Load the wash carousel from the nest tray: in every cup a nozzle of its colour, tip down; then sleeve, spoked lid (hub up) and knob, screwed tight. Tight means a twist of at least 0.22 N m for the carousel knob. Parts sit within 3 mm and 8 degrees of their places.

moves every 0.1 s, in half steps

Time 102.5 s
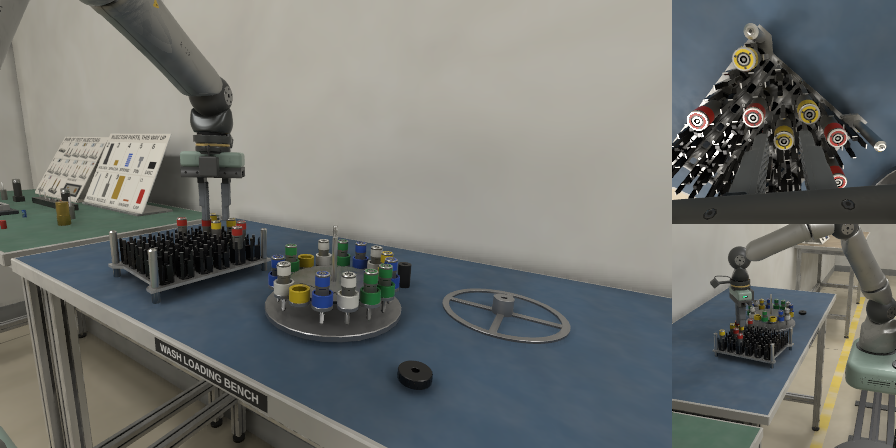C511 R440537423500600500599500510027e426449338

R499530498e493506508
R500520500e492506506
R500512500
hold
hold
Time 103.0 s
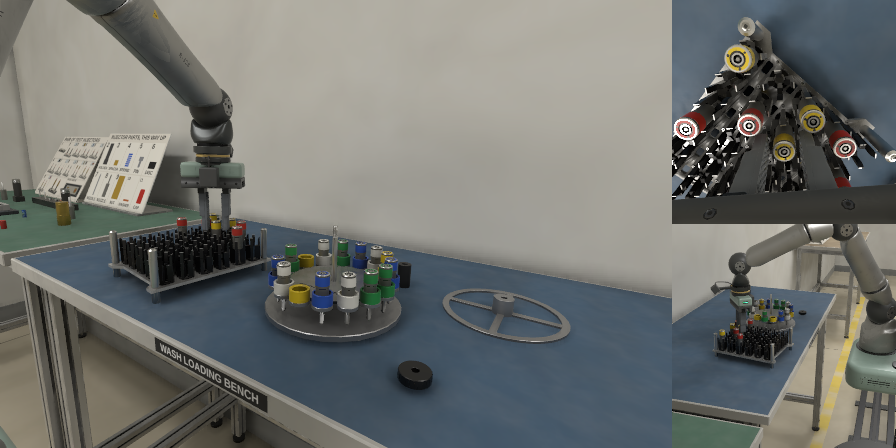C511 R440541423500600500599500510027e425450340

R500500500500500500473
hold
hold
hold
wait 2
R500474500
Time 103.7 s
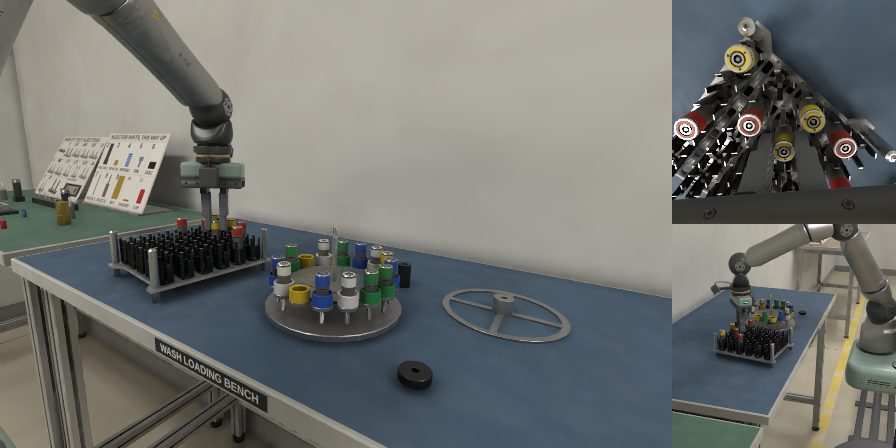C511 R440541423500600500599500510018e425450340

R500446500500498500500
R503420496500494500500
R508408489500490500500
R526418466500486500500
R546442443500484500500
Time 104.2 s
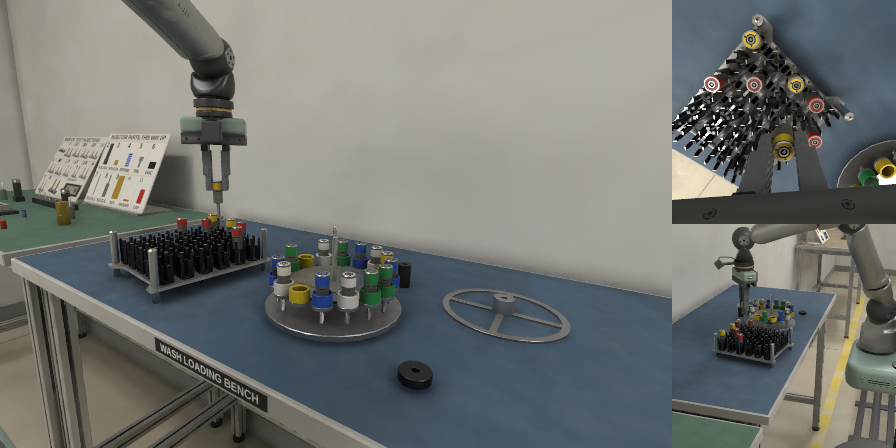C511 R444519418500600500598500519018e428445332

R559470428500486500500
R562492420498486501500
R564500419498484501500
R565500418500482500500
R565498418500484500500
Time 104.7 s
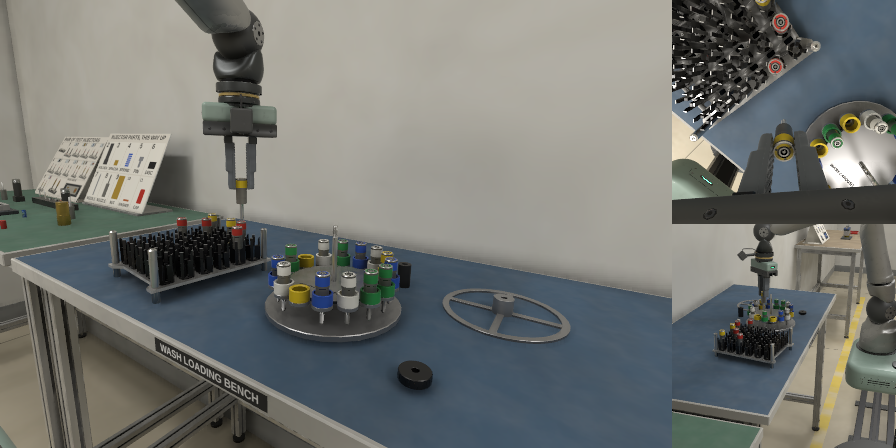C511 R462517395499600501594500534018e435437313

R565498418499484498500
R564500419499484498500
R564500419498484501500
R565502418498484501500
R564508419499486498500
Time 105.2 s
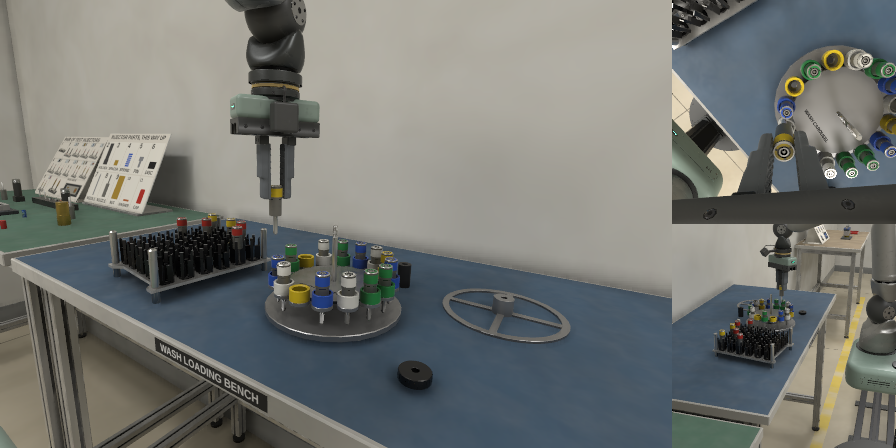C511 R480517372500600500588500548018e439434297

R556528427499486498500
R545548441500486500500
R528554467500492500500
R511544486500496500500
R501526497
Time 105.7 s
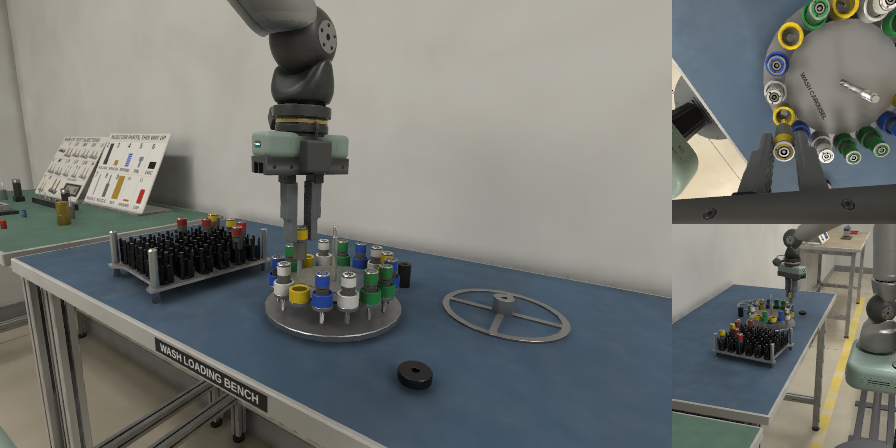C511 R488529361499600500583500556018e440434294

hold
hold
hold
hold
R501516502
R501534502
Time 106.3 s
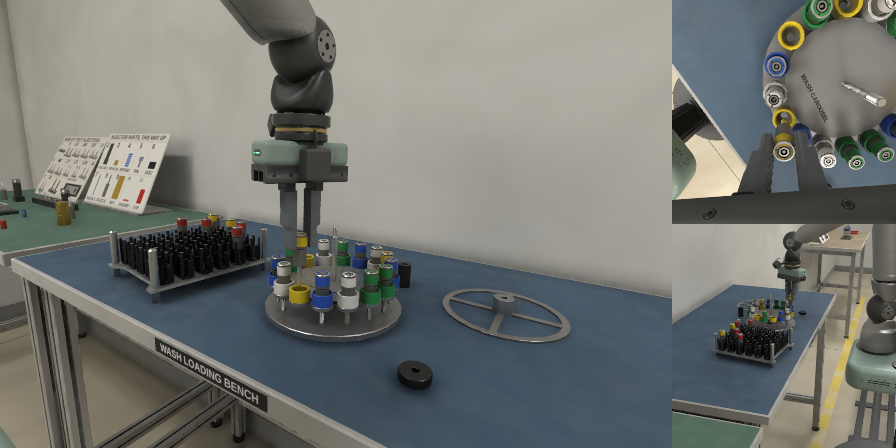C511 R488532362500600500583500556018e440434295

R500544500
R501544497
R502536499
R500528500
R500518500
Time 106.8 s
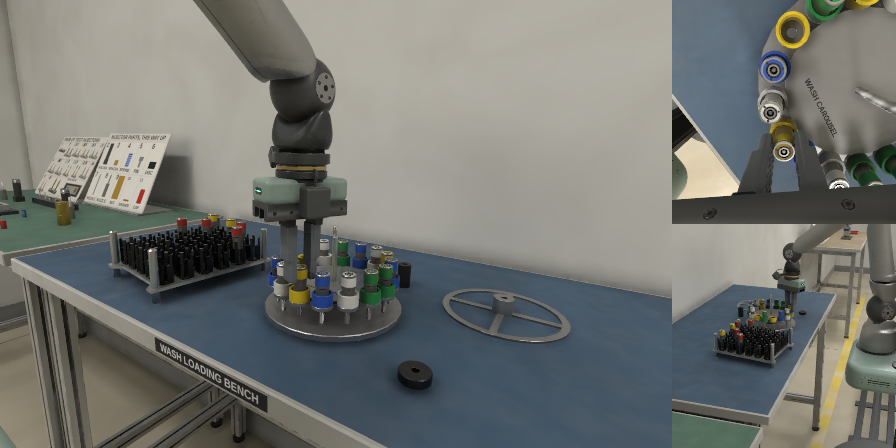C511 R488542361500600500583500556018e441435301

R500508500500500500510
R500502500500500500509
hold
hold
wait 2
R500476500
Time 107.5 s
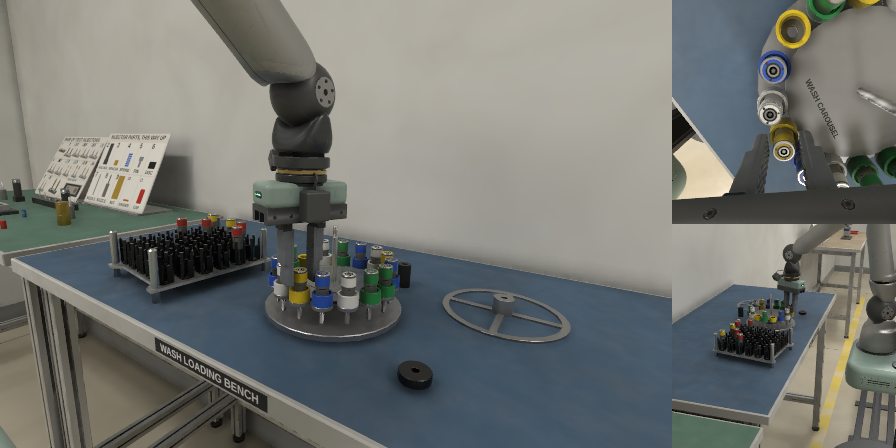C511 R488542361500600500583500556027e441435302

R497450504
R484440523500506500500
R470442549500510500500
R457462569500512500500
R447486580500514500500
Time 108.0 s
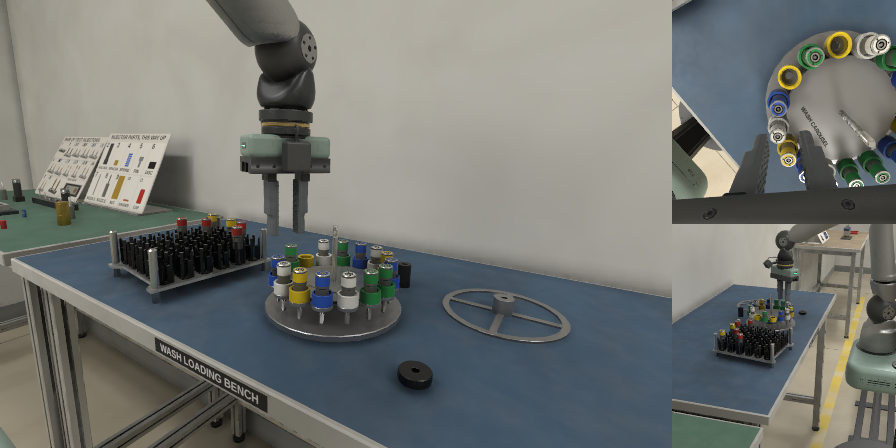C511 R482529371500600501587500550027e440434300

R444500588498514501500e483510563
R445502586500514500500
R445500586500514500500
R447500585500514500500
R446502587500514500500
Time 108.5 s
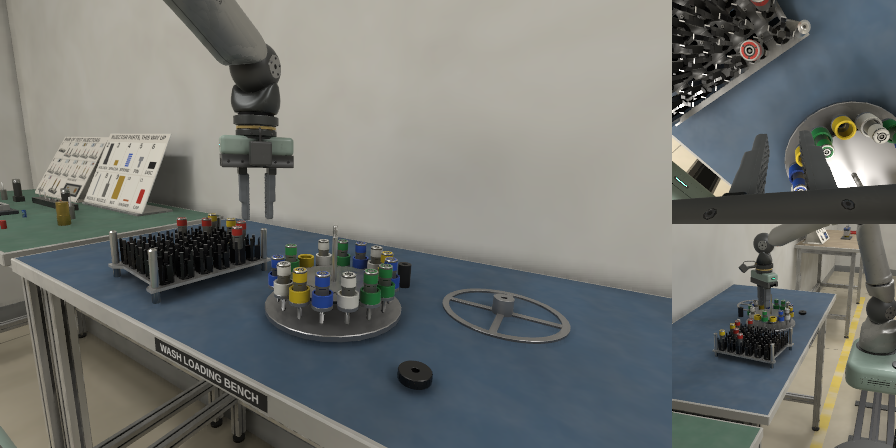C511 R466529398500600499593500536027e435438317

R446500587502516499500
R445500586503514501500
R445502586501514502500
R445504586500514500500
R448508582502512499500e473538564
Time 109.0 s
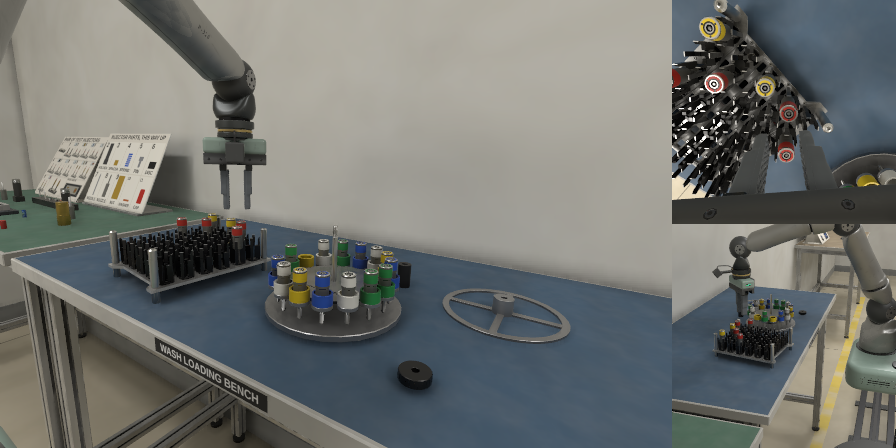C511 R450529422500600500597500523027e429447336

R461514563e477534551
R475520541501504502500
R489514519
R496504506
hold
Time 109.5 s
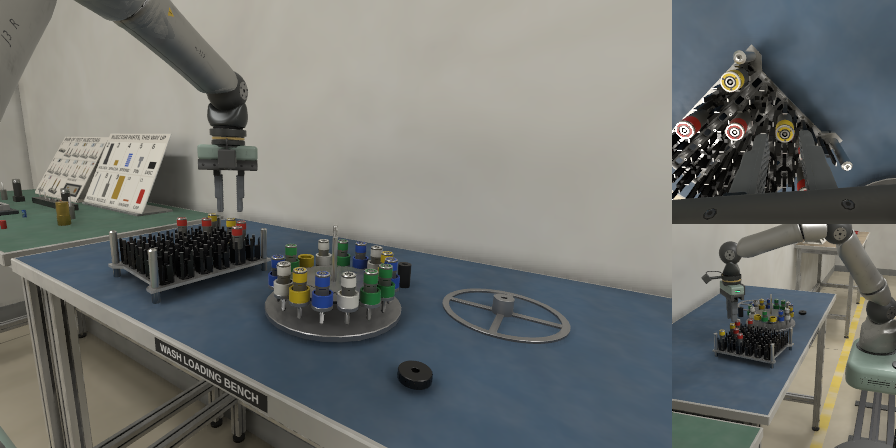C511 R445532430500600500598500520027e426453344

hold
R502516499
R502532499
R500534500
R500528500
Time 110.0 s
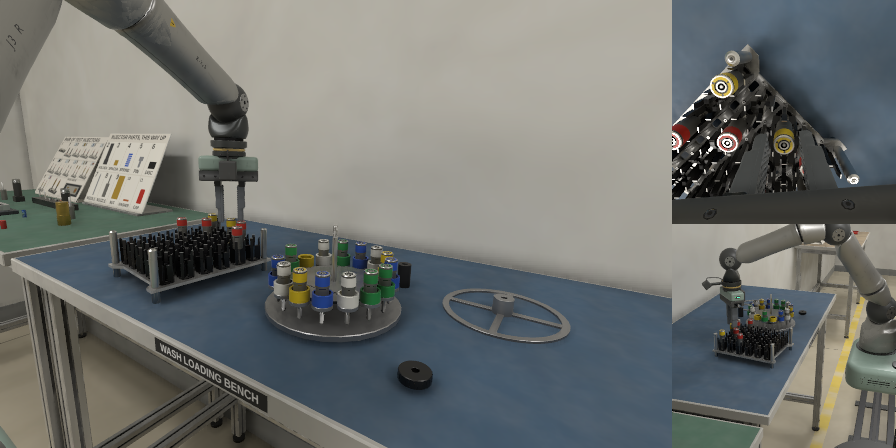C511 R445538430499600500598500520027e426453345

R500520500
R500512500
hold
hold
R500500500499500498473
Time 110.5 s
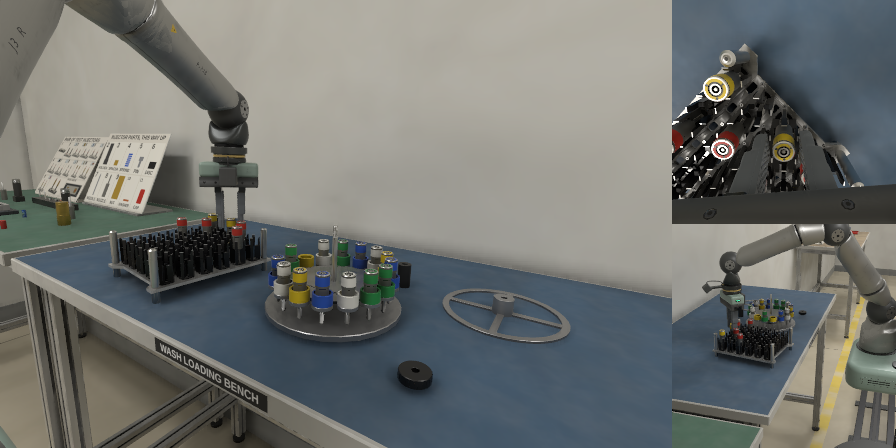C511 R446541430500600500598500520027e426454346

hold
hold
hold
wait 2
R500476500
R500448500500502500500
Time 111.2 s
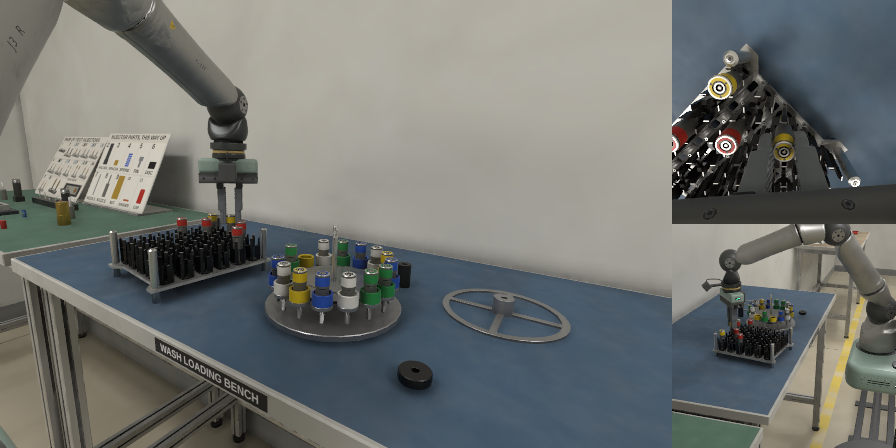C511 R445537430500600500598500520018e426454345

R504420498500512500500
R510408493500520500500
R532420474500526500500
R555442456500528500500
R571468444500530500500
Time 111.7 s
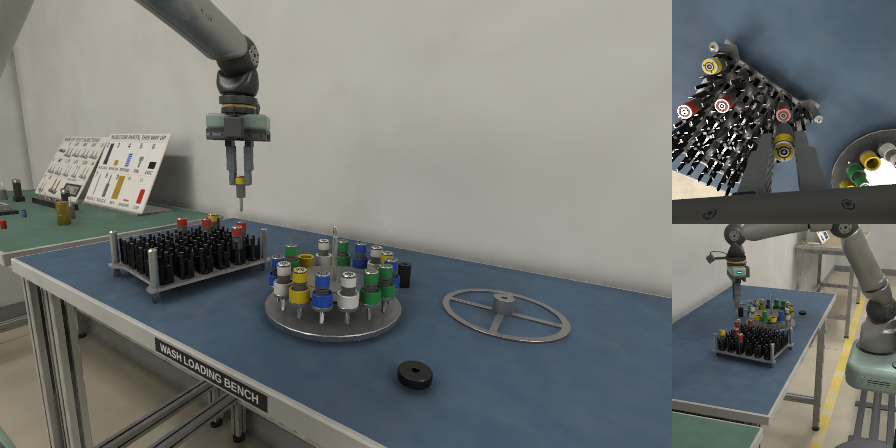C511 R452518424500600500600500501018e429448338

R577490439500532500500e515476462
R581498437500532500500e514480465
R579500438500530500500e518482467
R581502437500530500500
R579508438500530500500
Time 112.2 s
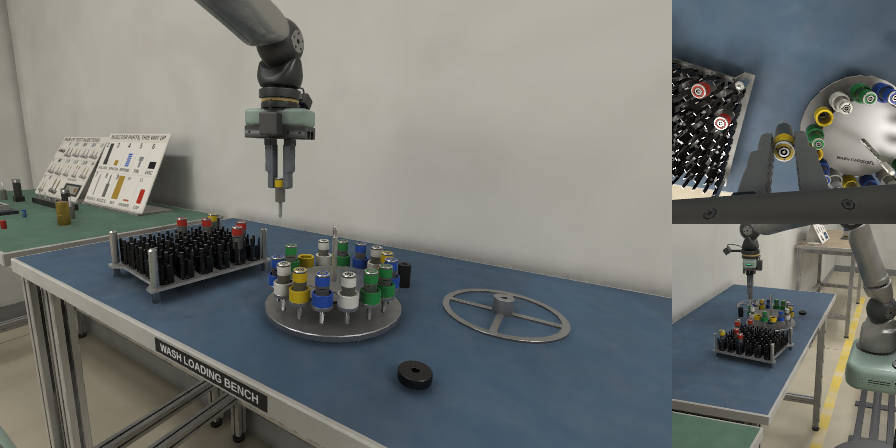C511 R477517405500600501595500468018e434442327

R571530444500528500500
R556550456500524500500
R534554473497516499500
R513544490499508498500
R502524499500504500500
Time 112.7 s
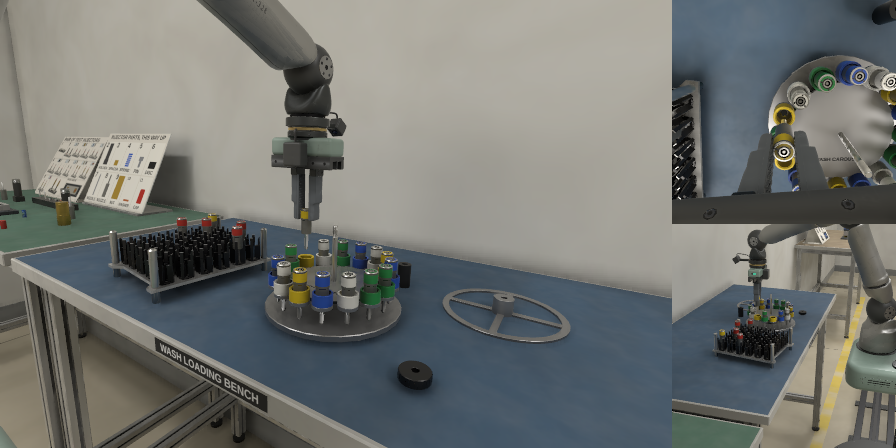C511 R487529397500600500588500453018e437442327

R500506500
hold
hold
R500516500
R500534500
R500544500
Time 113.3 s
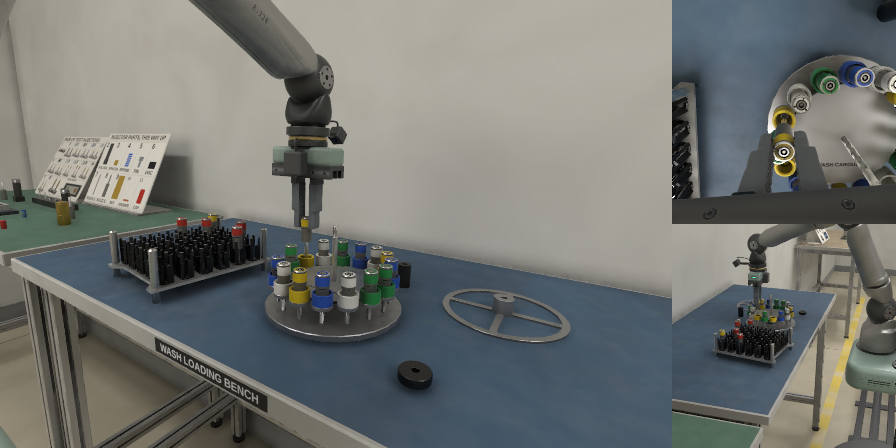C511 R487533397500600500588500453018e437443328

R500544500
R500536500
R500526500
R499518498
R499510498500500500510
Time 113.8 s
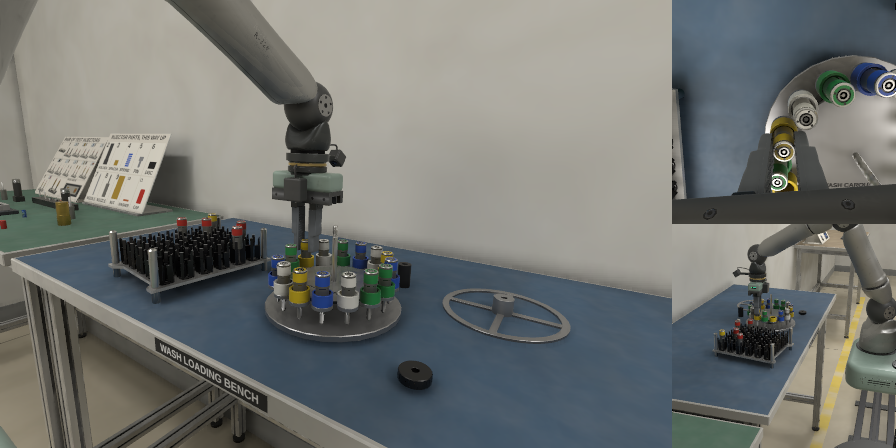C511 R487543397500600500588500453018e438444332

R500502500500500500509
hold
hold
hold
hold
R500476500
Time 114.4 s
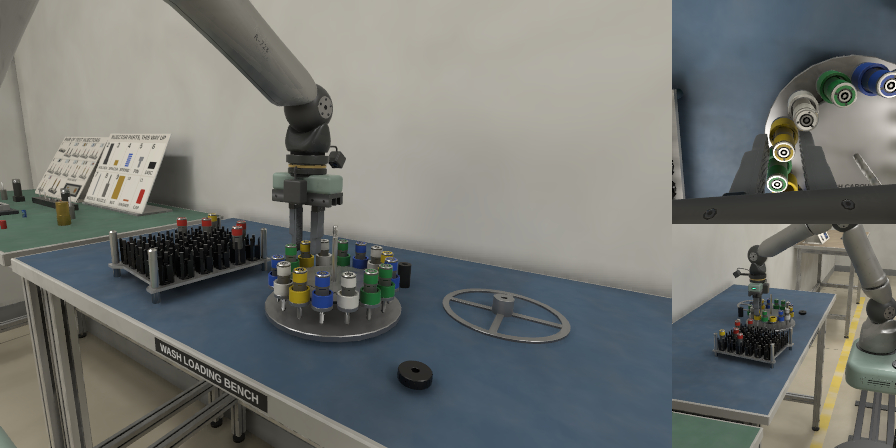C511 R487542397500600500588500453027e438444332

R495450504e490490483
R475438518500496500500
R452442538500492500500
R436464552500492500500
R423488561500490500500
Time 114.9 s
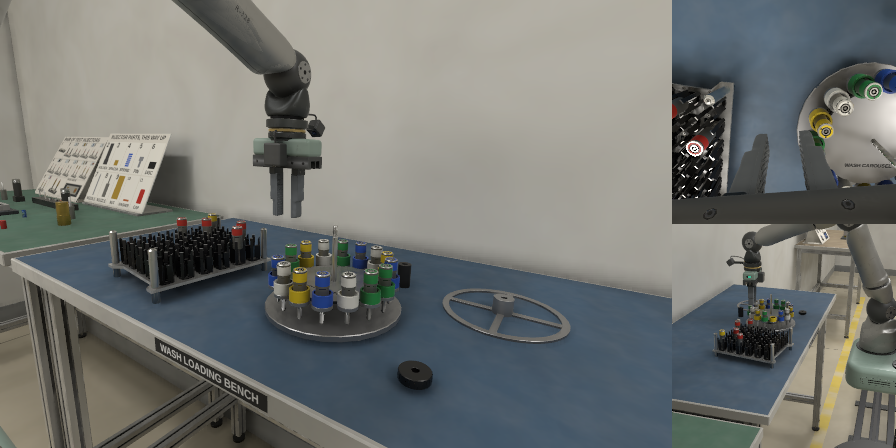C511 R478529404500600500590500457027e434443330

R418500565500490500500
R420500564500490500500
R418500565500490500500
R418500565500490500500e468528540
R418500565500490500500
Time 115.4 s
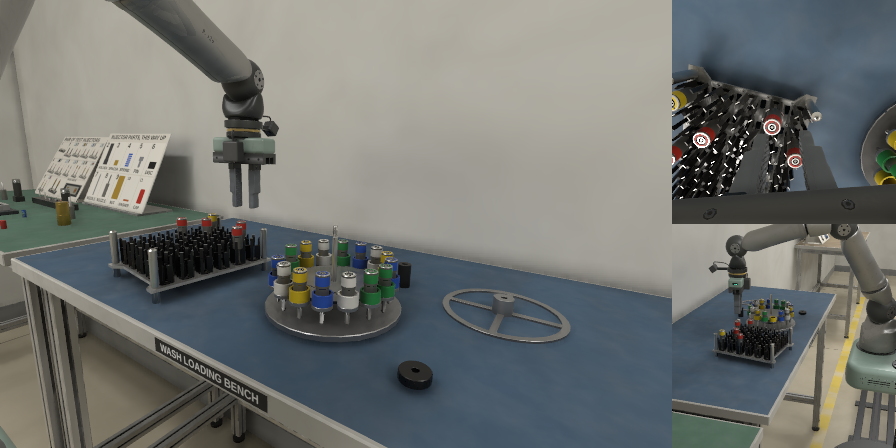C511 R453529424500600500594500467027e427449339

R418502565500490500500
R420504564501490502500
R423508561501490502500
R441514548
R462520531502498499500
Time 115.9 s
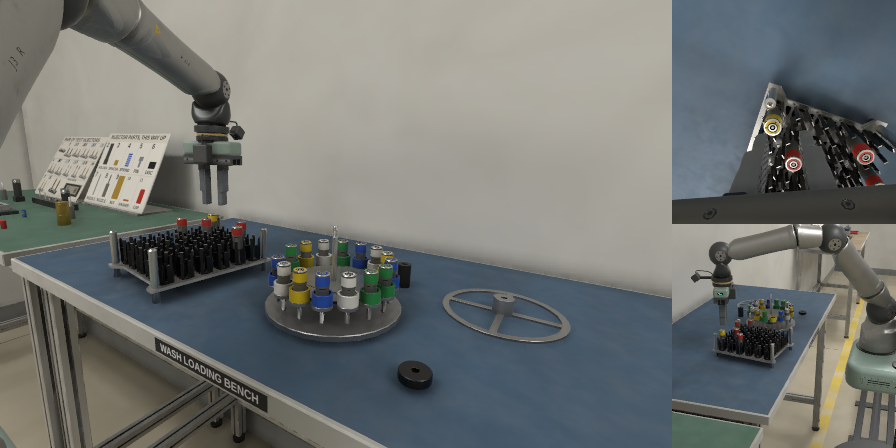C511 R433531440500600500596500474027e420459351

R481514516
hold
hold
hold
R500516500
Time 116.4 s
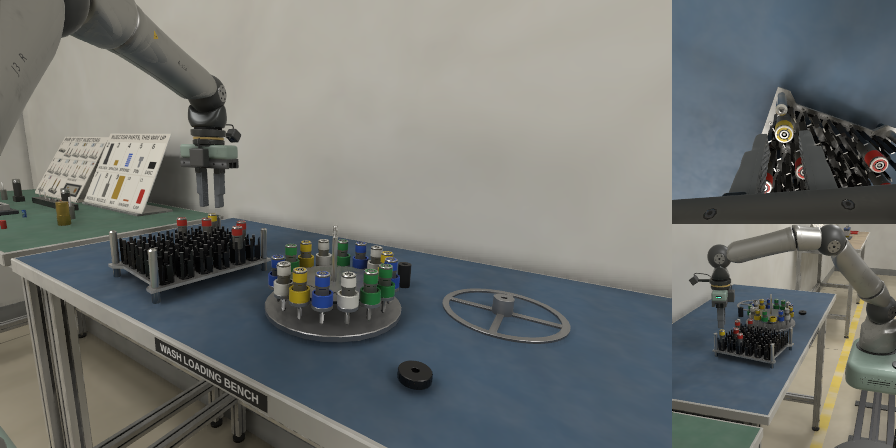C511 R432533441500600500597500474027e419461352

R500532500
R500534500
R500528500
R502520499
R500512500
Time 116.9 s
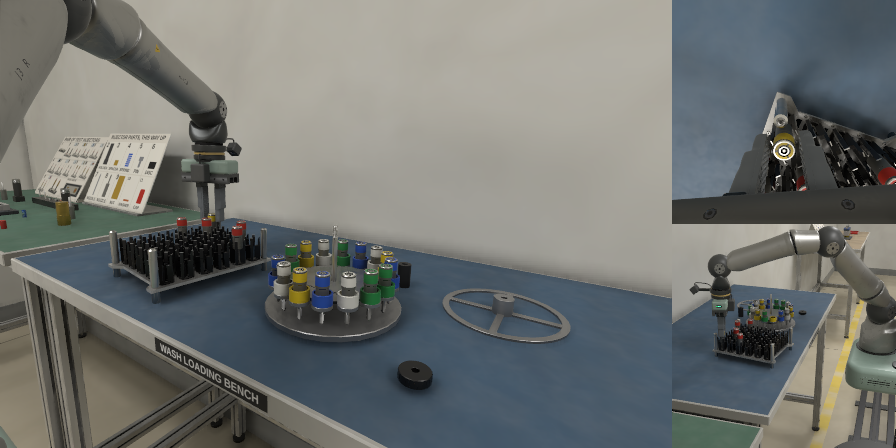C511 R432540441500600500597500474027e419462353

R500506500
hold
R500500500500500500473
hold
hold
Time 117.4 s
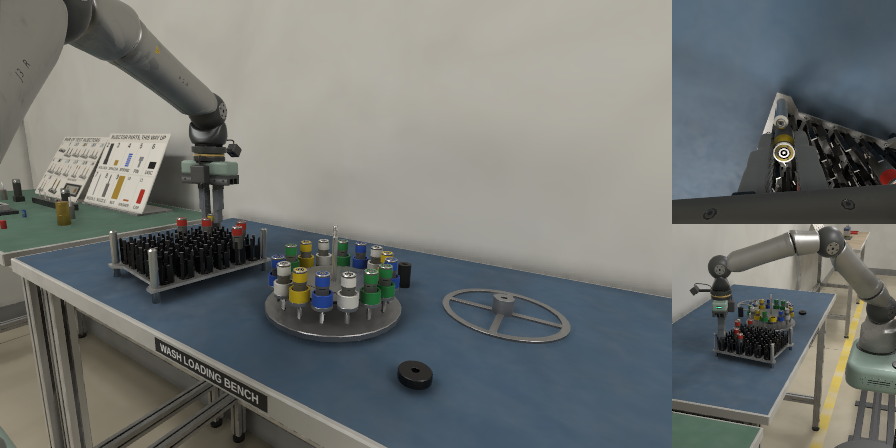C511 R432541441500600500597500474018e419462354

hold
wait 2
R500476500
R502448499e498492492
R503422496
R505410491
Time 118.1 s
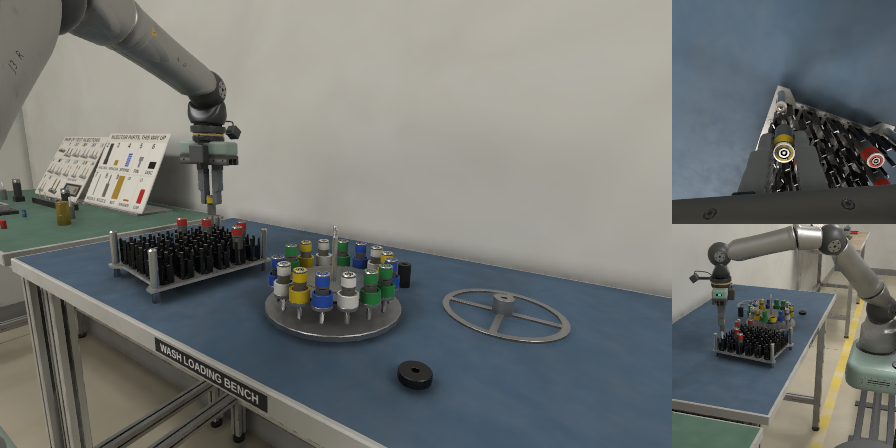C511 R432528441500600501597500474018e419460352

R526418470
R544440448
R556466431
R560488425
R563498422
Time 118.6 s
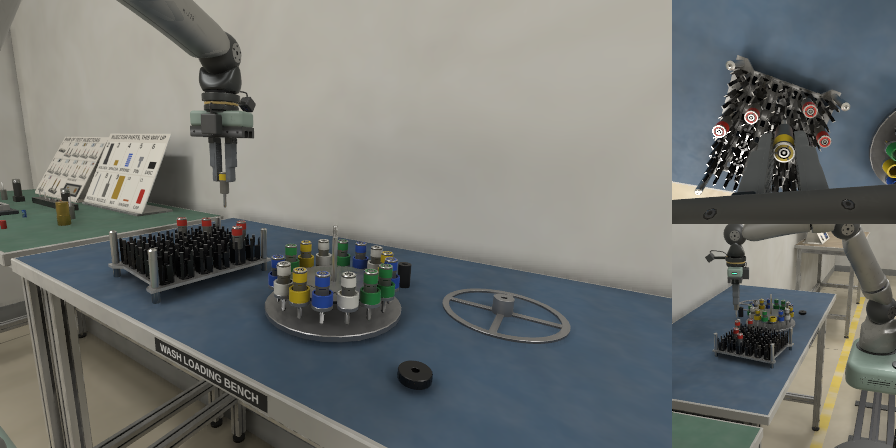C511 R446517424500600501597500474018e425448338

R564500421
R564498421
R563498422e518472445
R563500422
R563500422
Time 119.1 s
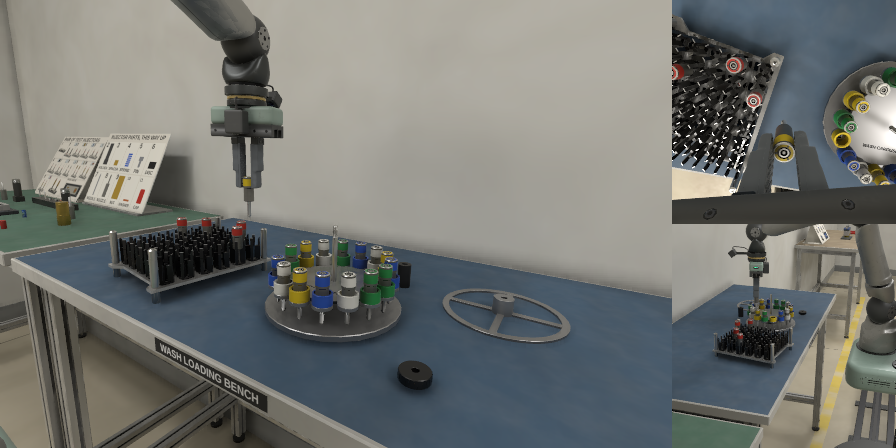C511 R463517402500600501597500474018e431439321

R564502421
R562508424
R556530431
R545550446
R525552468
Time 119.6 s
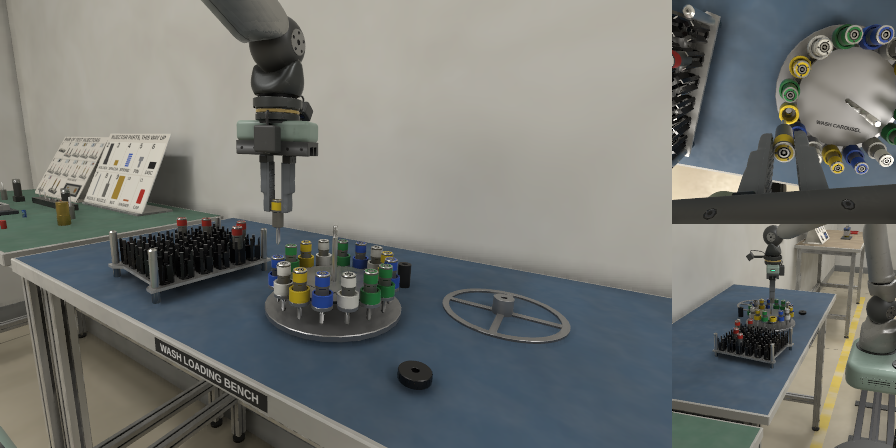C511 R478525384500600501597500474018e436436309

R510544489
R502524499
R500506500
hold
hold
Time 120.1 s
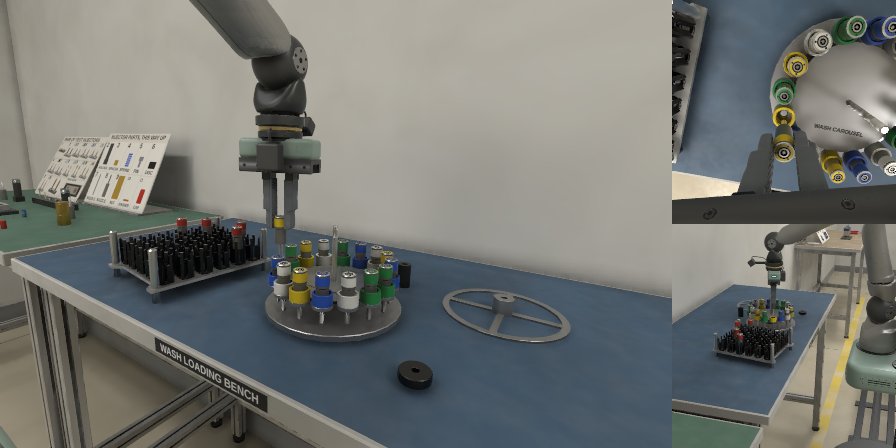C511 R479530383500600500597500474018e437436310

R500516500
R500534500
R501544502
R500542500
R500536500
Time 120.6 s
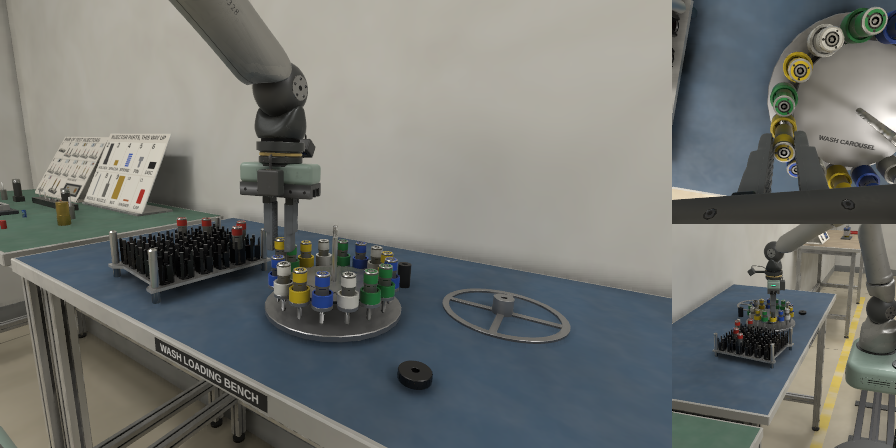C511 R479539383500600500597500474018e436437315

R500528500
R500518500
R500510500500500500510
R500504500500500500509
hold
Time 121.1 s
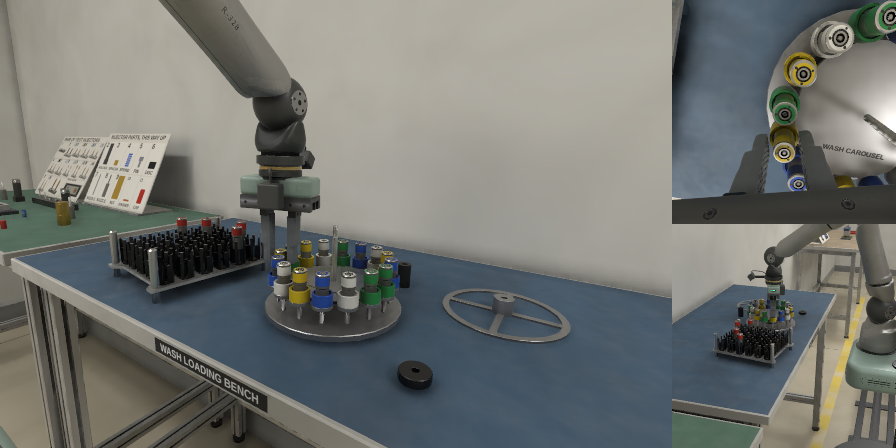C511 R479543383500600500597500474027e436438317

hold
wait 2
R500474500
R505452502
R533450513
R565460529498500501517e506514541
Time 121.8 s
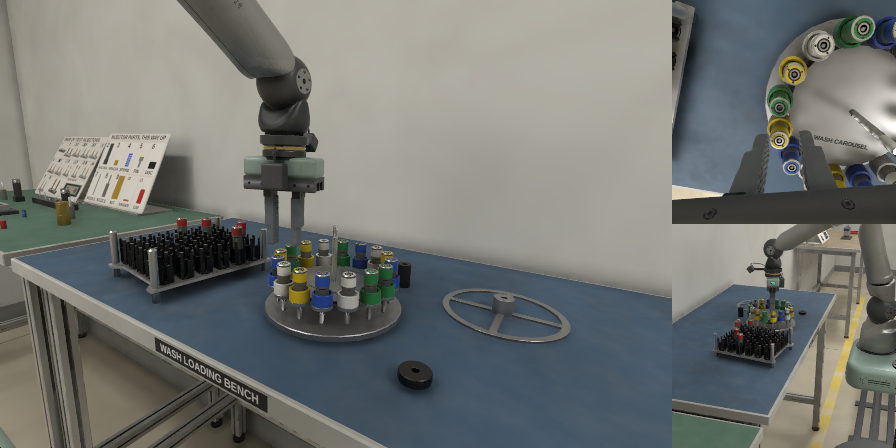C511 R482535384500600501597500474027e437437315

R584478538e513524565
R591492539e525532572
R596500539e534536572
R594502540e541540569
R594502540e548544564
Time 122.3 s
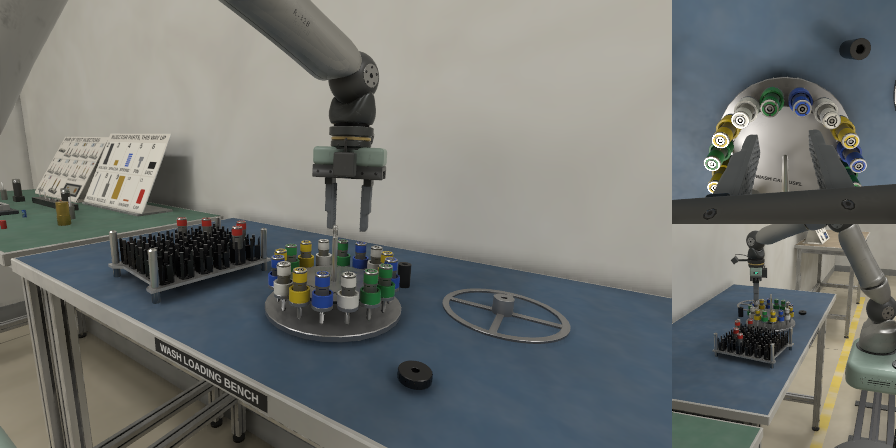C511 R507532395500600499597500474044e445447335

R593504538e554548558
R589516538e559552554
R581530535e558554548
R556540524e540542534
R527540511e520524519
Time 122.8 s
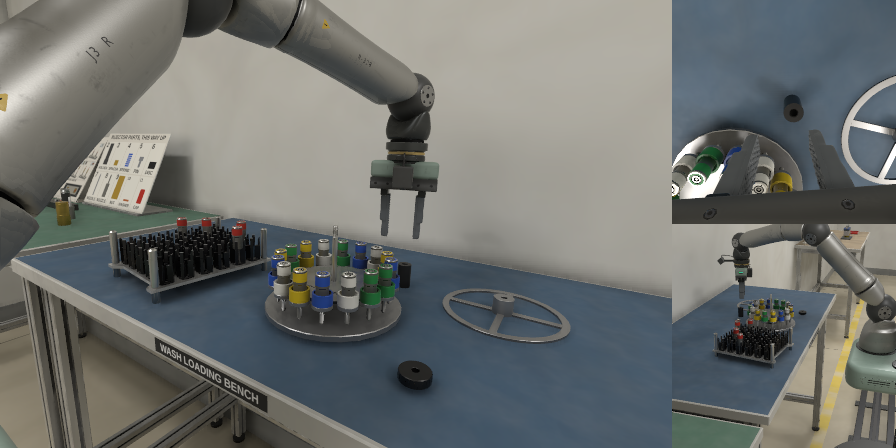C511 R528537404499600499597500474044e460461349

R509522505e505508506
R503508501e500502500
Re497500499
hold
R500502500
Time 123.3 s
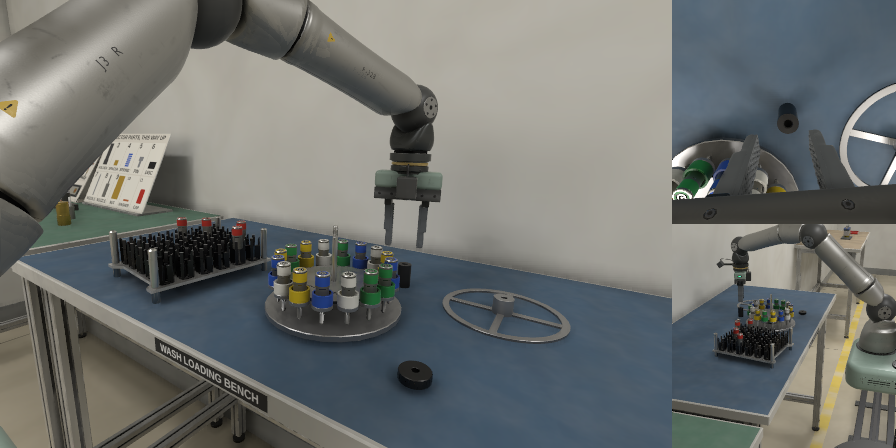C511 R531541405500600500597500474044e461462350

R504512500
R507524501
R504538500
R503546501
R501544502
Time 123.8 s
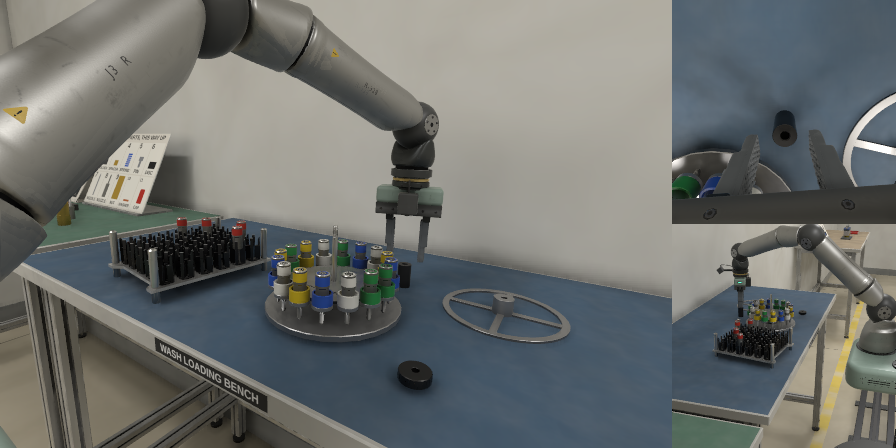C511 R532549405500600500597500474044e463465352

R500536500
R499522498
R500512500
R500506500
hold
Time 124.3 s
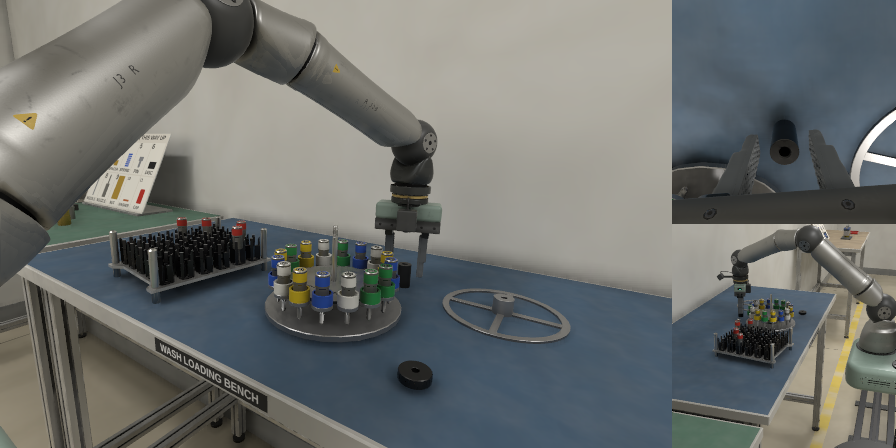C511 R532555405500600500597500474044e463466354

hold
R500500500500500500469
hold
hold
hold
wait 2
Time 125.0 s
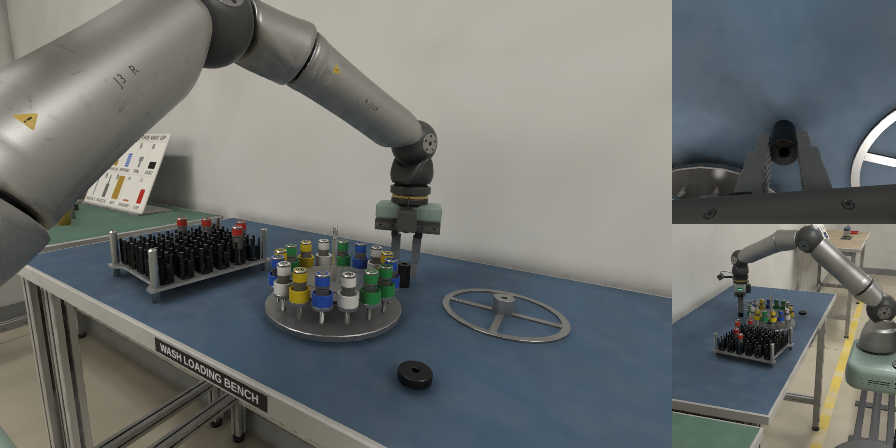C511 R532555405500600500597500474022e463466354

R500478500
R500452500
R496430495
R489416492
R475414481e470462470
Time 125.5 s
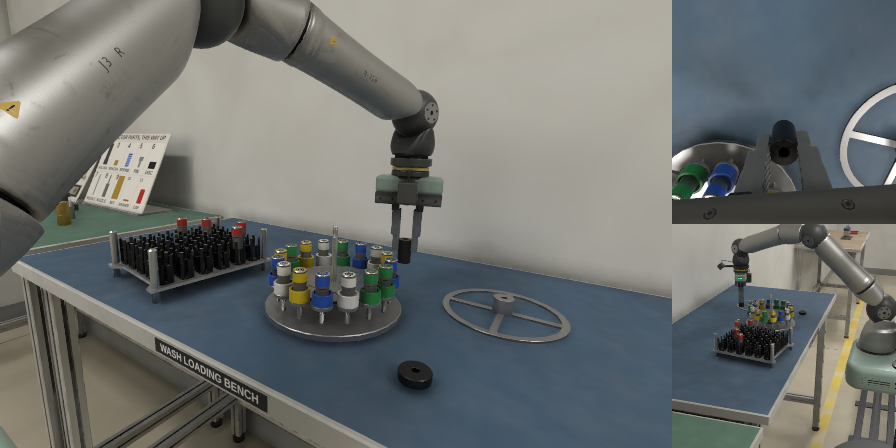C511 R531540404500600500597500474022e461461349

R461422470
R447436459
R439448451
R435458447
R432464446
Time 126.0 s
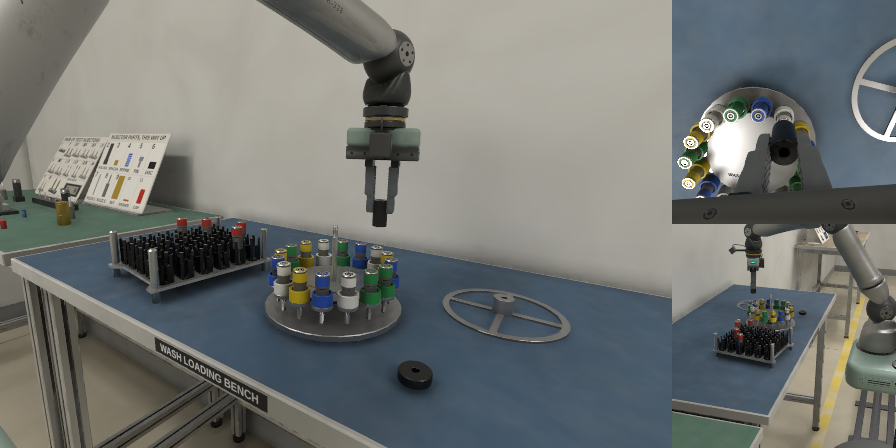C511 R516523392500600500597500474022e449447334

R432466446
R433472448
R446488457
R464502471
R482506486
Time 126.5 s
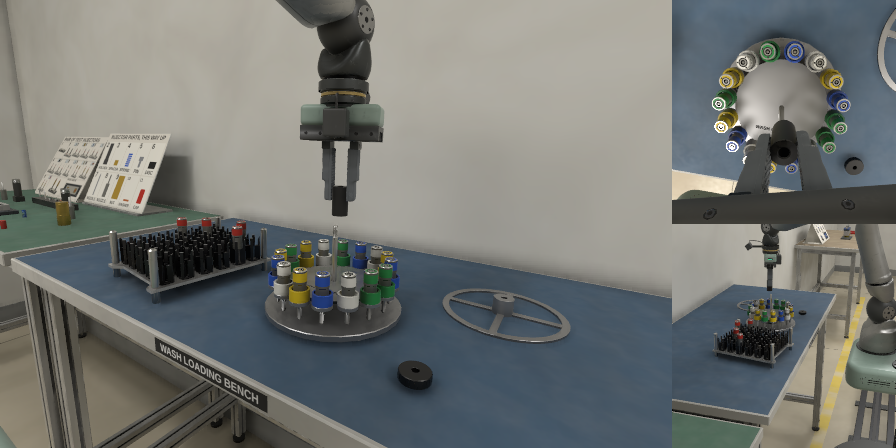C511 R501518380500600500597500474022e441437315

hold
hold
hold
R500510500
R500520500
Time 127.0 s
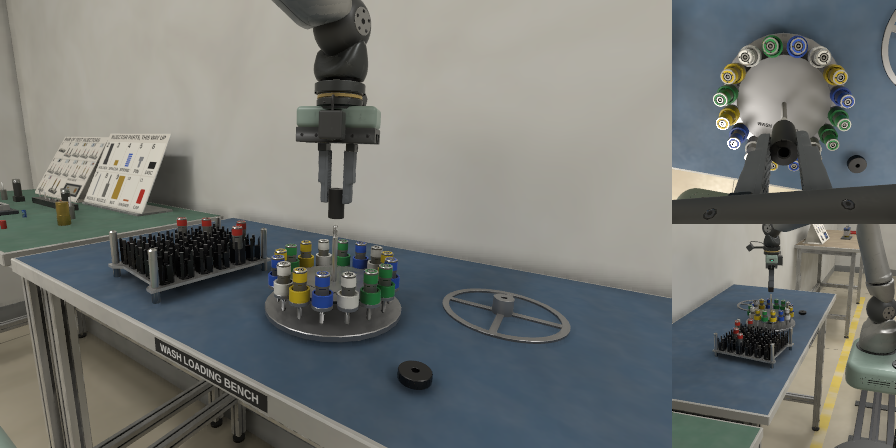C511 R500519379500600500597500474022e441437314

R500520500
R500518500
R500528500
R500540500
R500554500e498508523
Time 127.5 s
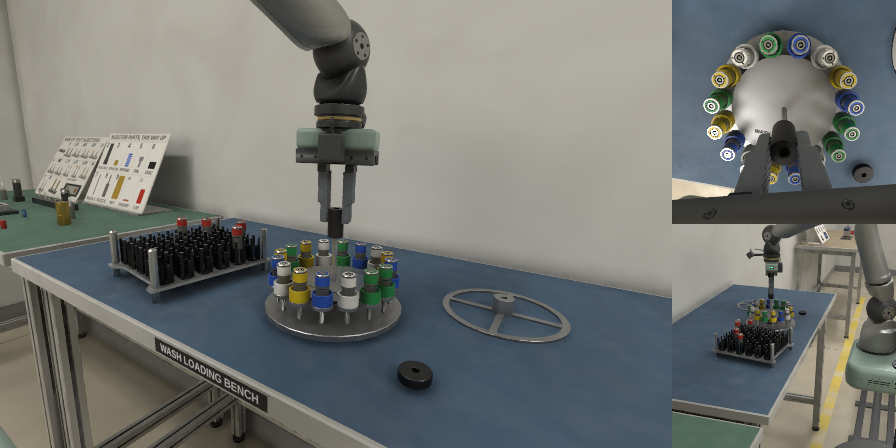C511 R500527379500600500597500474022e442438317

R500564500e498510529
R501562502e502510528
R500554500e502510523
R500538500502500499500
R500520500502500499519
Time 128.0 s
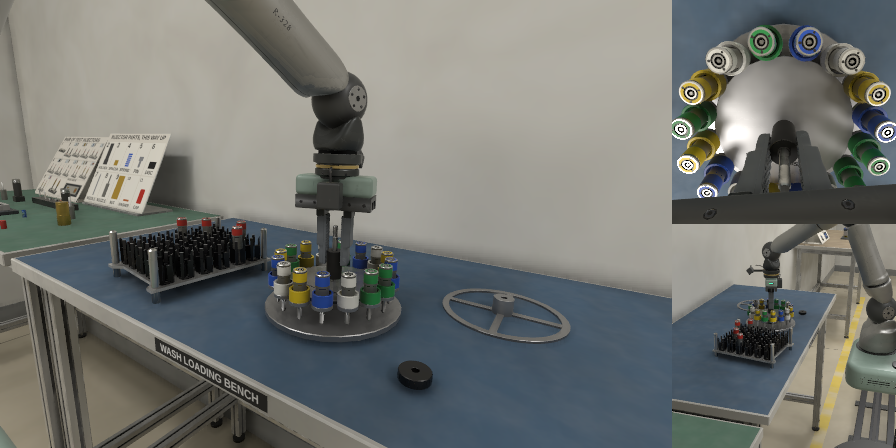C511 R499542379500600500597500474022e442441324

R500508500500500500500
hold
hold
hold
hold
R500476500
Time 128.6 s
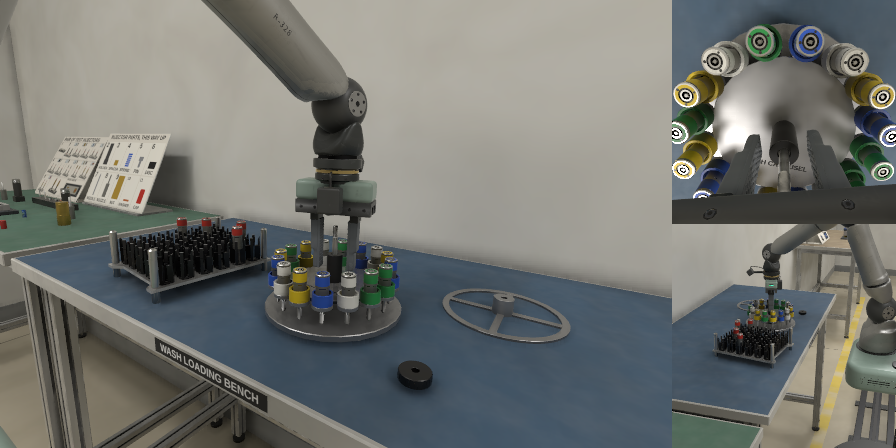C511 R500543379500600500597500474041e442441325

R500448500
R502424499
R509414500500500500510
R538430500
R569460501
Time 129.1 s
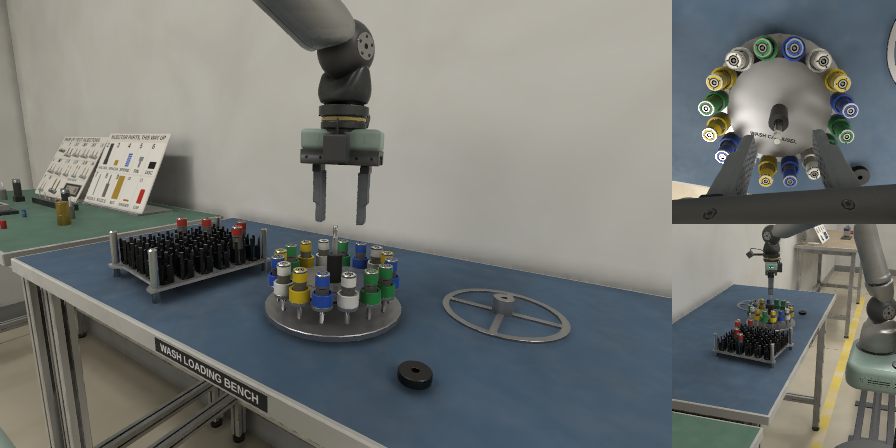C511 R503524379500600500597500474051e442439318

R587494501
R593518500
R596532501
R596534501e552540557
R596532501e556544553
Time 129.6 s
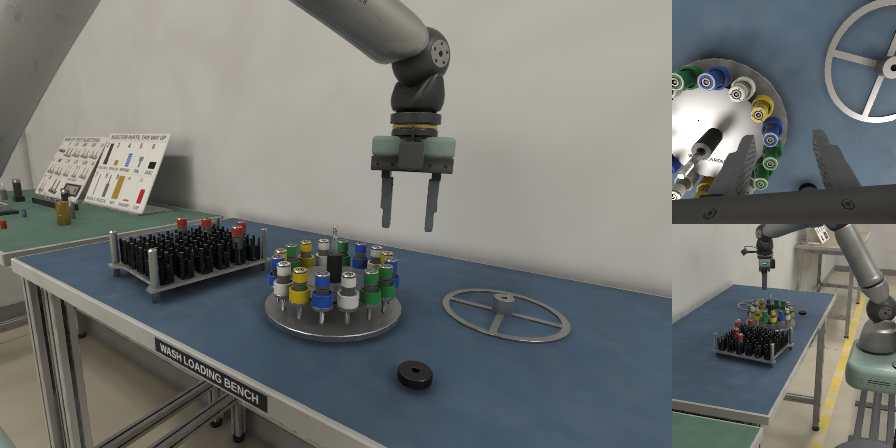C511 R529528379500600500597500474051e455448333

R594534502
R593534500
R593534500
R593536500
R587540501
